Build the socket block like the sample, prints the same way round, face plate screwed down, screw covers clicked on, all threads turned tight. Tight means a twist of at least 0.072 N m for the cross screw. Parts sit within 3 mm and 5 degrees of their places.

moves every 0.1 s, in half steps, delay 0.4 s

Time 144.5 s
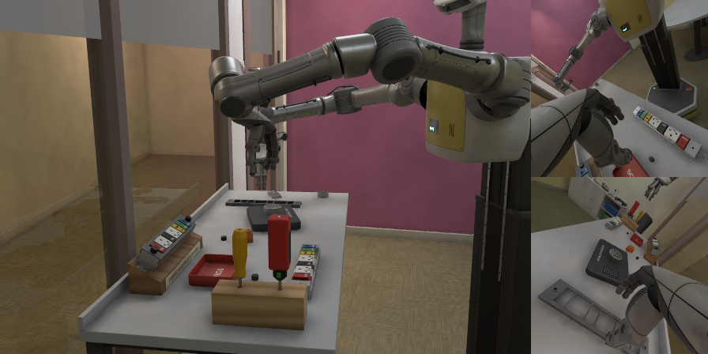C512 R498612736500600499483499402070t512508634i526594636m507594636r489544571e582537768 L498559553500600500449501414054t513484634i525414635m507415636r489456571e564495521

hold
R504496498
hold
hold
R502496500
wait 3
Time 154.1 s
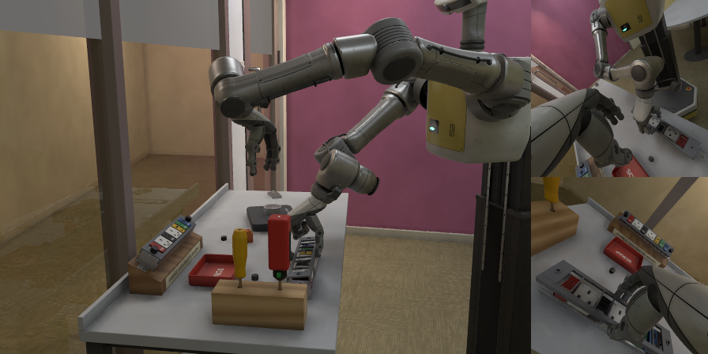C512 R523618565512599496403513519049t513518634i526583635m507584635r489546560e555572650 L498559552500600501449501414054t513484634i525414635m507415636r489456571e564495521

R504500504t501518497
R505500506t501518497
R505500506t501518497i498490499
Rt501519497
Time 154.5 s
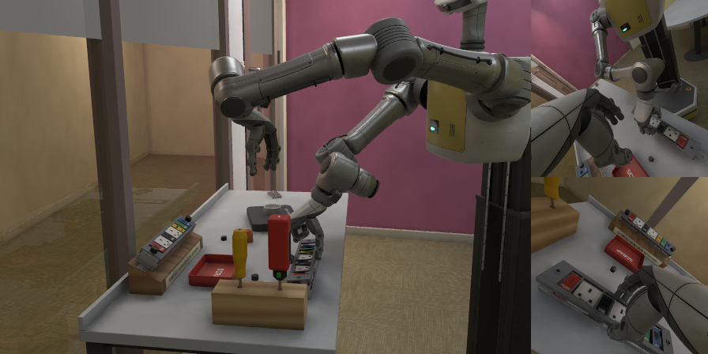C512 R523620565512599497403513519049t513518634i526583635m507584635r489546560e555572650 L498559552500600501449501414054t513484634i525414635m507415636r489456571e564495521

Rt501519497
R502500502t501518497
R502500500500500502500t501518496
R504500498501500506500t500518497i500491498
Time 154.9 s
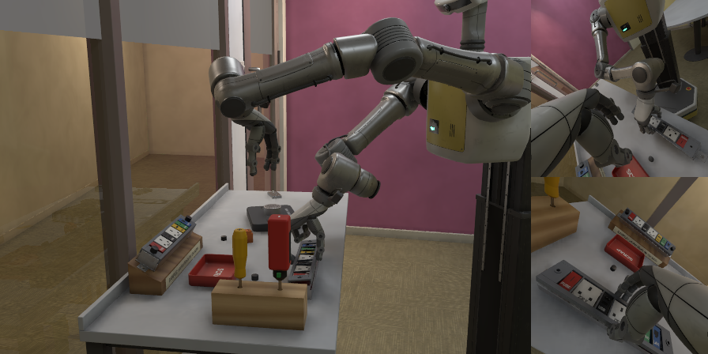C512 R524620565512599497403513519049t513518634i525583636m507584635r489546560e555573651 L498559552500600501449501414054t513484634i525414635m507415636r489456571e564495521

R506500499501500510500t500518497
R506502501501500512500t500519496i499490498
R504502504501500514500t500520497m500490498
R504502504503500514500t501521496i499489499
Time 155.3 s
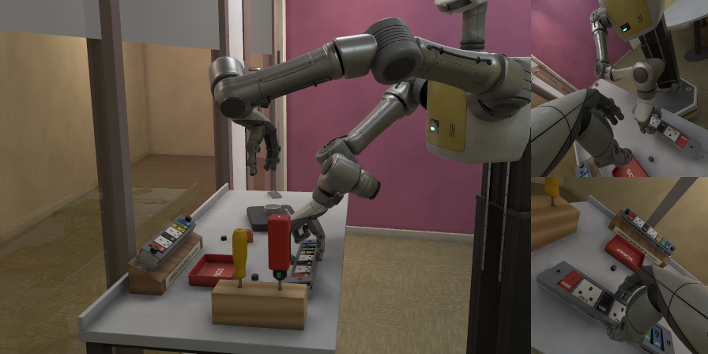C512 R524620565511599497402512519049t513518634i525583636m507584635r489546560e555573650 L498559552500600501449501414054t513484634i525414635m507415636r489456571e564495521

R502502504503500510500t501521496
R502502502501500506500t500521496
R502502502t500520496i499490498
Rt500520496
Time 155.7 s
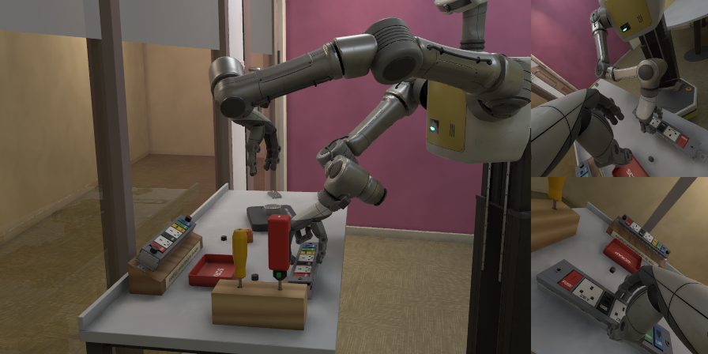C512 R524621565502600498402503519049t513518634i525583635m507584635r489546560e556574650 L498559552500600501449501414054t513484634i525414635m507415636r489456571e564495521

Rt500519497m499491498
Rt500519497
Rt500520497
Rt500520496
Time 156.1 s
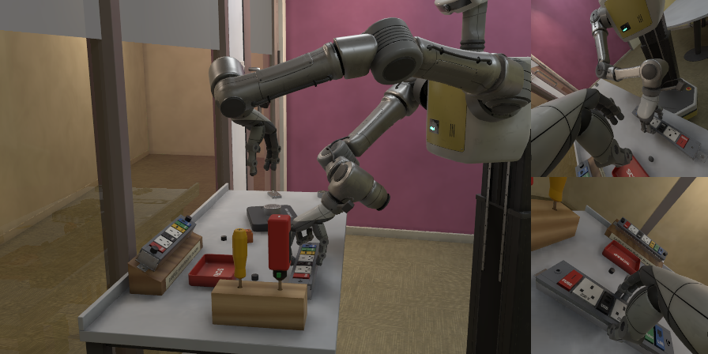C512 R524622565499600499402499519049t513518634i525583635m507584635r489546560e557574650 L498559552500600501449501414054t513484634i525414635m507415636r489456571e564495521

Rt500511498i500495499m500495499
Rt500501500i500499500m500499500
Rt500499500i500501500m500501500
hold
Rt500499500i500501500m500501500
Ri500501500m500501500
Rt499496500i500504500m500505500
Rt499494500i500507500m500507500r500498505
Ri500505500m500505500
Rr500499506
Rr500499506
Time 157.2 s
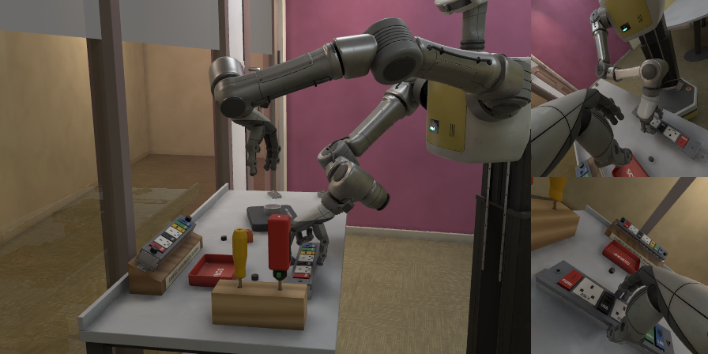C512 R524622565499600499402499519054t513515634i526585635m507586636r489546560e557574650 L498559552500600501449501414054t513484634i525414635m507415636r489456571e564495521

Rr500499505
R502492502r500499504e494490497
R500478502500500498500
R500466502
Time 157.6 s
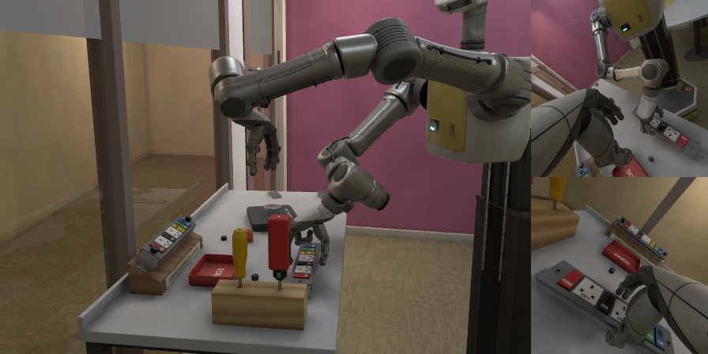C512 R524622565499600499402499519065t512510634i526591635m507592636r489544567e557574650 L498559552500600501449501414054t513484634i525414635m507415636r489456571e564495521

R500466504502500498500
R502474504
R502486502
hold
